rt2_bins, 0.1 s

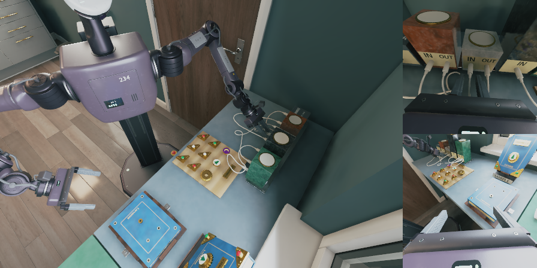R 383 -191 167, 21 79 -58, 96 -27 -1, 110. L 349 603 36, 73 38 -57, 46 -89 -1, 27. Base. Camera 769 46 835, -54 25 -80, 41 91 0

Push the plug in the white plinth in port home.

0 128 128 128 128 128 128 1 127 128 130 128 128 128 194 128 128 128
